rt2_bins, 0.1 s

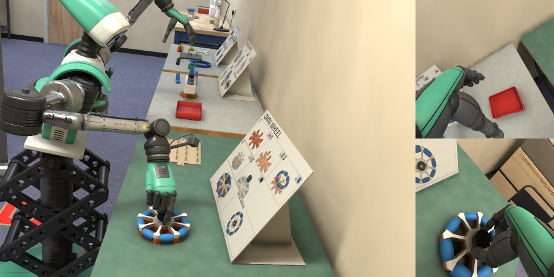R 310 -532 47, 0 0 -100, 13 -99 0, 19, tips 16 23 124, 15 69 125, 7 45 62, -10 43 56, -22 41 51. L 419 329 348, 0 0 -100, -100 0 0, 96, tips 15 12 123, 21 -106 124, 4 -106 125, -13 -107 122, -28 -104 102. Base. Camera 171 -1469 663, 22 90 -38, 97 -18 13

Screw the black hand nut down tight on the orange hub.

0 129 128 129 128 128 132 240 127 120 130 128 135 130 128 128 128 128 128 128 128 128 128 128 128 128 128 128 128 0 128 128 128 128 128 128 128 128 128 128 128 128 128 128 128 128 128 128
